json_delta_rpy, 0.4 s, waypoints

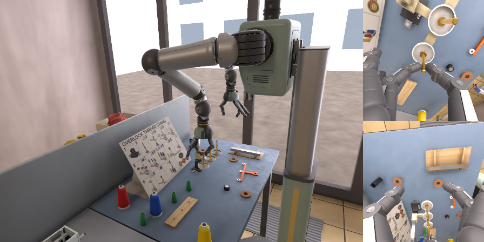R 324 -303 247, 0 0 -100, -100 0 0, 69, tips 0 -44 145, 23 103 129, 0 43 147, -23 100 132. L 321 80 154, 1 -1 -100, -92 -40 -1, 6, tips 0 13 145, 23 -78 145, 0 -11 146, -23 -79 145. Base. Camera -170 1039 701, 51 -80 -33, -85 -52 -5

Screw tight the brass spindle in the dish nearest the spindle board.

{"right": {"position": {"x": 0.0, "y": 0.5, "z": 0.2}, "rotation": {"roll": -0.1, "pitch": 0.0, "yaw": 0.0}, "thumb": {"thumb_x": 0.0, "thumb_y": 0.4, "thumb_z": 0.0}, "index": {"index_x": 0.0, "index_y": -0.5, "index_z": 0.3}, "ring": {"ring_x": 0.0, "ring_y": 3.2, "ring_z": -3.1}}, "left": {"position": {"x": -0.8, "y": 1.9, "z": -0.3}, "rotation": {"roll": -0.7, "pitch": 0.5, "yaw": 49.5}, "grip": 0.14, "thumb": {"thumb_x": 0.0, "thumb_y": 5.6, "thumb_z": -0.4}, "index": {"index_x": 0.0, "index_y": -18.7, "index_z": -11.3}, "middle": {"middle_x": 0.0, "middle_y": -5.0, "middle_z": 0.0}, "ring": {"ring_x": 0.0, "ring_y": -19.5, "ring_z": -12.3}}}
